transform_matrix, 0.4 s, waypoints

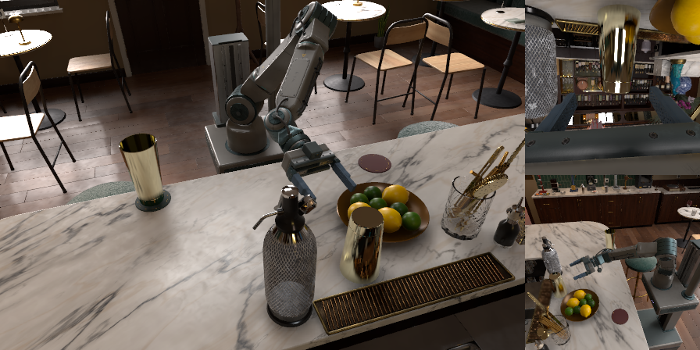R 688 37 144, 95 19 -25, -23 97 -12, 99. Camera 1311 -279 706, -77 21 -60, 28 96 -4
matrix: -0.219 -0.229 0.948 0.688 -0.174 0.966 0.194 0.037 -0.960 -0.122 -0.251 0.144; gripper: 0.099

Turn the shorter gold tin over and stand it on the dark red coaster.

matrix: -0.201 -0.205 0.958 0.696 -0.036 0.979 0.202 0.052 -0.979 0.006 -0.204 0.142; gripper: 0.102
